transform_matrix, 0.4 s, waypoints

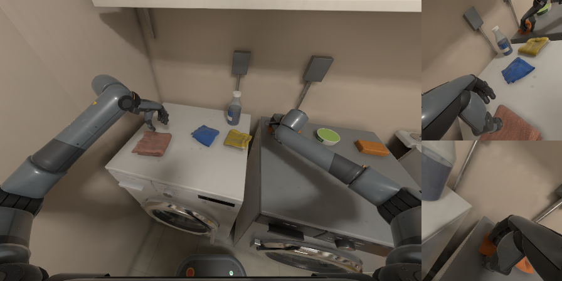R 691 -329 872, 20 -4 -98, 95 -24 20, 35, tips 16 21 123, 26 73 125, 6 73 125, -15 74 121. L 600 225 979, 0 0 -100, -83 57 0, 41, tips 16 -18 123, 26 -76 124, 6 -76 124, -15 -76 121. Base. Head 0 46. Camera 128 1 1365, 70 0 -72, 0 -100 0
right matrix: 0.239 0.950 0.202 0.691 0.971 -0.236 -0.036 -0.329 0.014 0.204 -0.979 0.872; gripper: 0.035; thumb: 0.016 0.021 0.123; index: 0.026 0.073 0.125; middle: 0.006 0.073 0.125; ring: -0.015 0.074 0.121
left matrix: -0.565 -0.825 -0.004 0.600 -0.825 0.565 0.000 0.225 0.003 0.003 -1.000 0.979; gripper: 0.041; thumb: 0.016 -0.018 0.123; index: 0.026 -0.076 0.124; middle: 0.006 -0.076 0.124; ring: -0.015 -0.076 0.121
base: 0.000 0.000 0.000
head: -0.001 0.801

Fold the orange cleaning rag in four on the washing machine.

right matrix: 0.240 0.950 0.199 0.692 0.971 -0.237 -0.037 -0.330 0.012 0.202 -0.979 0.867; gripper: 0.030; thumb: 0.017 0.025 0.123; index: 0.026 0.071 0.125; middle: 0.006 0.071 0.124; ring: -0.014 0.067 0.121
left matrix: -0.565 -0.825 -0.007 0.602 -0.825 0.565 0.000 0.224 0.004 0.006 -1.000 0.978; index: 0.026 -0.076 0.125; middle: 0.006 -0.075 0.125; ring: -0.016 -0.076 0.121
base: 0.000 0.000 0.001
